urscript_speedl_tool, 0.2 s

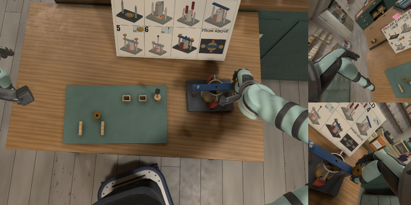R 268 827 247, 1 100 0, 19 0 98, 31, tips 13 17 104, 20 61 106, 6 60 106. L -270 479 161, 0 100 0, 33 0 -95, 81, tips 13 10 103, 18 -89 104, 3 -90 105. Base. Camera 1829, 0 98 22, 100 0 0

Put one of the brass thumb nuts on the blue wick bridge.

speedl(in_tool([0.000, 0.001, -0.002, 0.00, 0.00, -0.54]), a=5) # right
rq_move(180) # right
set_thumb([0.000, 0.009, 0.000]) # right
set_index([0.000, -0.005, 0.000]) # right
set_middle([0.000, 0.000, 0.000]) # right
speedl(in_tool([0.000, -0.002, 0.001, 0.00, 0.00, 0.00]), a=5) # left
rq_move(0) # left
set_thumb([0.000, 0.000, 0.000]) # left
set_index([0.000, 0.000, 0.000]) # left
set_middle([0.000, 0.000, 0.000]) # left
set_base([0.000, 0.000, 0.00])
